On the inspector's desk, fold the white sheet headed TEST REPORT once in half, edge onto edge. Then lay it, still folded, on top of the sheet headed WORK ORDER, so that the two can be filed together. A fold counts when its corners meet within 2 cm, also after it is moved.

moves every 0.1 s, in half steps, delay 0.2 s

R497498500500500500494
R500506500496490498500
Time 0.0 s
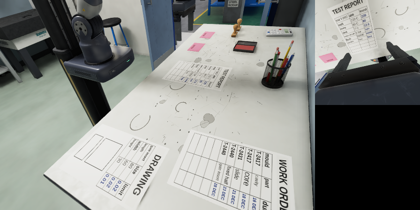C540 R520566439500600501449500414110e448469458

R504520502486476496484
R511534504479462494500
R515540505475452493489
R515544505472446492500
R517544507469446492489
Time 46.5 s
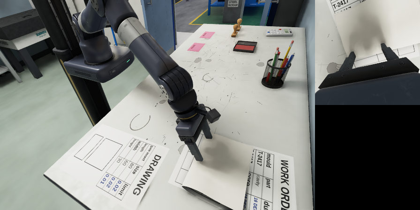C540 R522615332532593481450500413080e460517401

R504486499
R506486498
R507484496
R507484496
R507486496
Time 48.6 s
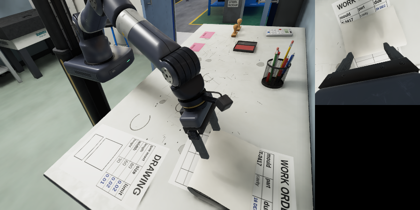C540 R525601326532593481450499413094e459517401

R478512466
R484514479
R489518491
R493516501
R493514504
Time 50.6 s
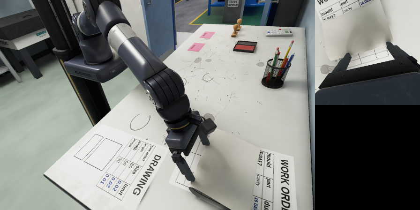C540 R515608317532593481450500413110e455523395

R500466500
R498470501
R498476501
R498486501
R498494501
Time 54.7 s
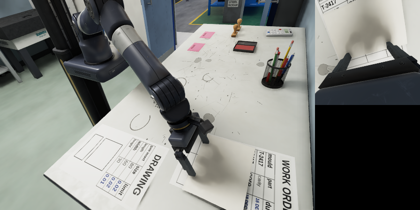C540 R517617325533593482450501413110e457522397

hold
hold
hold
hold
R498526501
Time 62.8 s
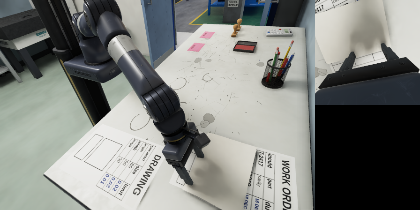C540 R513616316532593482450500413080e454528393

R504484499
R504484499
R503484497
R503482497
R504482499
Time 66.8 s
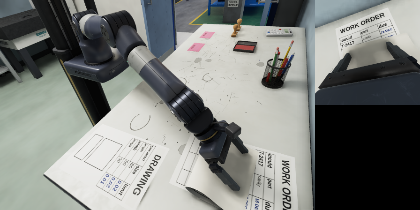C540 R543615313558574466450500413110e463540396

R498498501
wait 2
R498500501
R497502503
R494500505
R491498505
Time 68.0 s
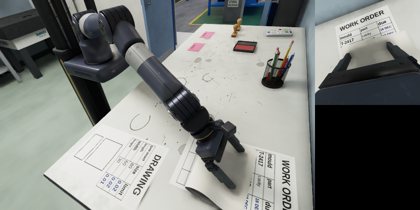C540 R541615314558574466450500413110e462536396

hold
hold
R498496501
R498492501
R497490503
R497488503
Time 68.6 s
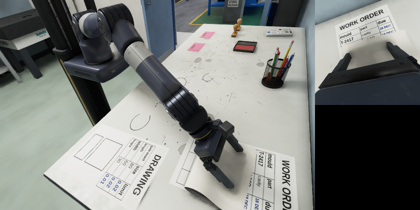C540 R540615314558574467450500413110e462535396

R497488503
R497488503
R497486503
R497484503
R497482503
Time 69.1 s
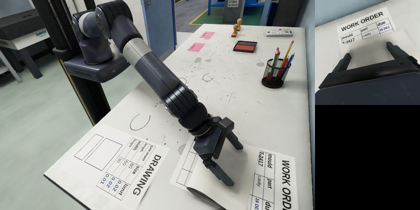C540 R539612315558574466450500413110e461532396

R497480503
R497476503
R496472501
R494466502501500504500
R494462505504500507500
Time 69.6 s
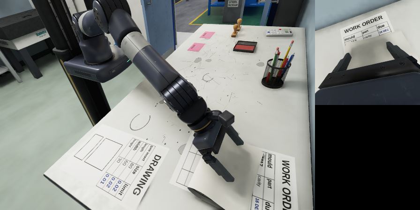C540 R539607315558574466450500413110e461528397

R494458505504500507500
R493462504504500507500
R497476503
hold
hold
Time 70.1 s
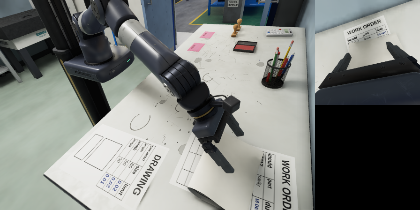C540 R537597316553579469450499413110e460523398

hold
R480504507500500497500
R460510511498502494500
R444512512496504493500
R442514513495502494500
R452516512496502495500
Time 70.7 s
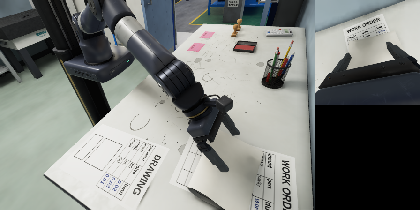C540 R534599317555577468449500414110e458518399

R467518510
R481520509
R487524506
R490520506
R491514505
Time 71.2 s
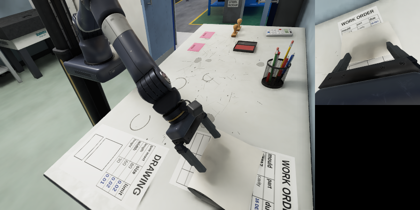C540 R523603319557574465448500415110e453512399

R490508506
R487508509
R482508510
R481510511
R484512512
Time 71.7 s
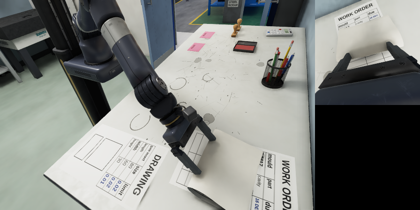C540 R520608321557574465448500415110e452513398

R485514510
R485516510
R487516509
R488514508
R491512505
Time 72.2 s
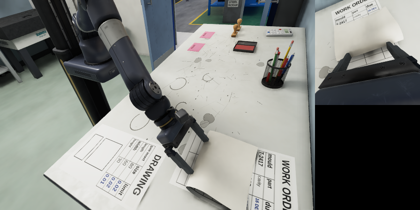C540 R516612323557574465448500415110e451512398

R494506502
hold
hold
hold
hold
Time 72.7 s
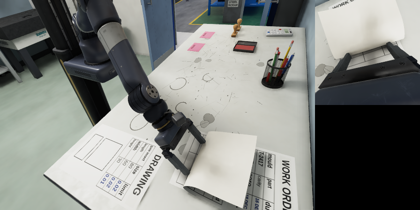C540 R514615324557574465448500415110e451513397

hold
hold
hold
hold
hold
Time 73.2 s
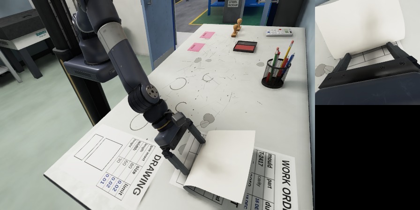C540 R514615324557574465448500415110e451513397

hold
R500494500
R504490499
R506486498
R507484496
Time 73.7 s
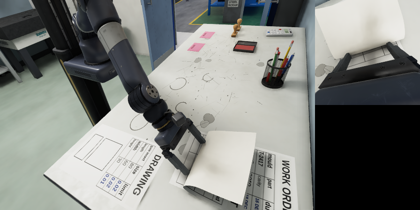C540 R515615324557574465448500415110e451513397

R507484496
R507484496
R510484496
R510482496
R509482495
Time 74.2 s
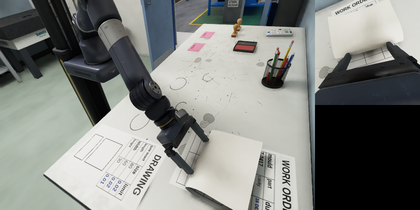C540 R517611323557574465448500415110e451512398

R507482496
R507480496
R507478496
R504476499
R501472502
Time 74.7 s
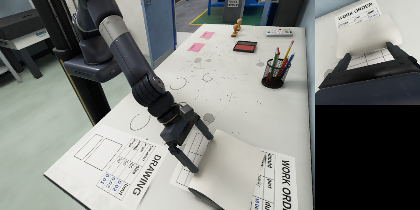C540 R519606321557574465448500415110e452511399

R500470500
R498474501
R498486501
hold
R498498501
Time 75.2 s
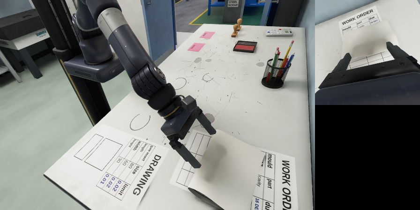C540 R520600321557575465448500415110e451508400

hold
R498498501499502498500
R506498500499514498500
R513498499500528500500
R517498501500534500500
R517500501500536500500
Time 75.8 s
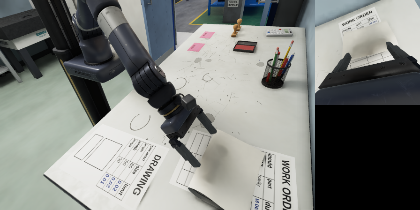C540 R521600321556574462444500417110e452507401

R517500501499536498500
R517498501499534498500
R517498501500534500500
R514500501500538500500
R514502501500540500500
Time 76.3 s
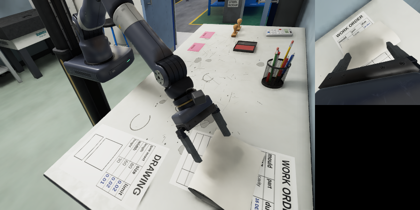C540 R525600321542574448422499437110e459508406

R514500501500538500500
R513498499499538498500
R514500501499540498500
R514500501498538501500
R514502504498538501500
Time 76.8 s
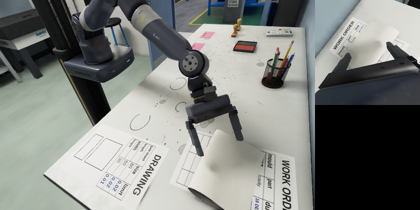C540 R529601320521575437405499468110e468514409

R508502503500538500500
R504500502500534500500
R504508502500522500500
R507520502
R504516502
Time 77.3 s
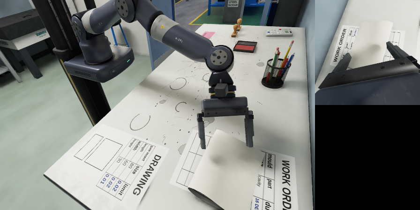C540 R533601321494574433400498506110e476527411

R501506502499500498500
hold
R498498501500500500500
hold
hold
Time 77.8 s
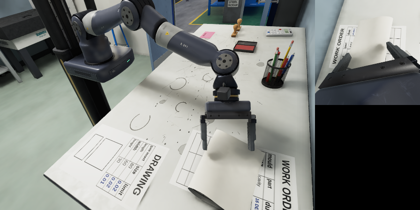C540 R534604321492574433401499510110e478533411

R500504500500498500500
R501512502500496500500
R498514501500498500500
R491510502500502500500
R487508503500504500500
R487508506500506500500
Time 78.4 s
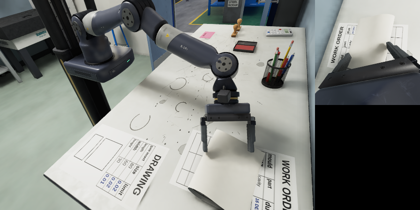C540 R535607321493574433400498509110e478534411

R487508506500506503500
R487510506500504503500
R487512503500504500500
R489512502500504500500
R490514504500504500500
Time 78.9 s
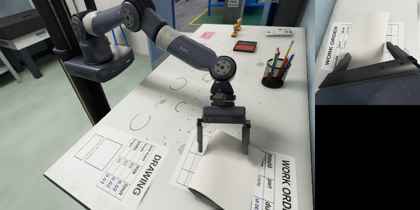C540 R531610322489574434401497514110e478534411

R491512502500504500500
R494510502500504500500
R497508500
R498504501
hold
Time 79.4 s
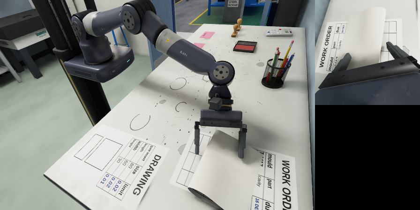C540 R530613323486574434402497517110e478536411

hold
hold
hold
R500486500500498500500
R501474502500496500500
R506466500499496498500
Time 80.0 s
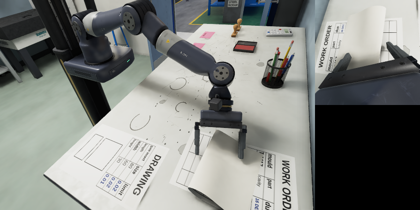C540 R530614323486574434402497517110e479536411

R510462496500496497500
R515470495500494497500
R518478493499490498500
R519490494500490500500
R517500496500492500500
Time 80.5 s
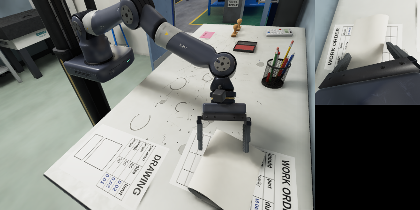C540 R532607322489574434401498514110e478532411

R511510498
R503516500
R496514501
R491512502500504500500
R487512503
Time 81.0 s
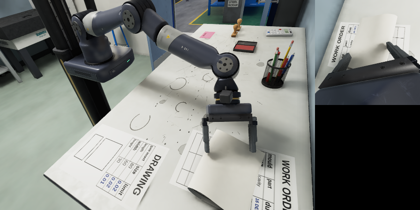C540 R536607321494574433400498507110e479535411

R485512505500504500500
R485510505501508502500
R487510503500508503500
R487512503500506500500
R489510502500506500500
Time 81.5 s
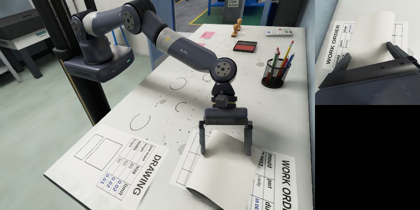C540 R534610322491574433401498511110e479536411

R491506502500506500500
R494506502500504500500
R496502501500502500500
hold
hold
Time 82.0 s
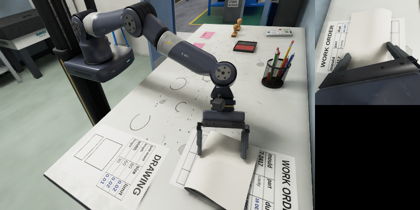C540 R531614322486574434401497517110e479538411

hold
R498500501500500503500
R498504501
R497504503500500503500
R496502501
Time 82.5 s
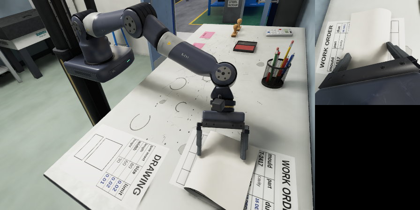C540 R531614322485574434402496517110e479540411

R498502501501500502500
R498504501
R498504501
R498504501
hold
